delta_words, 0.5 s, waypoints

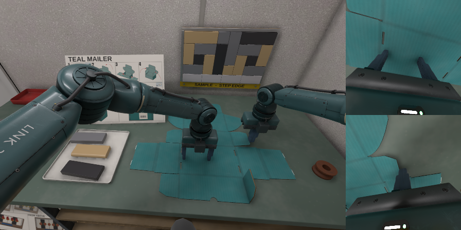R 313 488 451, 2 100 2, 100 -1 -7, 0. L 86 497 372, 0 100 1, 100 0 -6, 79. Base. Camera 1382, 0 63 78, 100 0 0

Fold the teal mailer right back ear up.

R left 24 up 29 away 1 tipleft 1 L down 6 near 1 tipaway 0 open 1 B500500500
